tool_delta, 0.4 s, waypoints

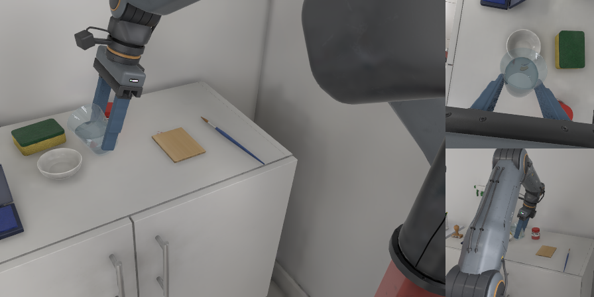R -211 501 712, -28 95 -17, -55 -1 84, 66. Camera 1367, 4 59 81, 100 -7 0

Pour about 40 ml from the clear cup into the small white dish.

R500500499500500500497
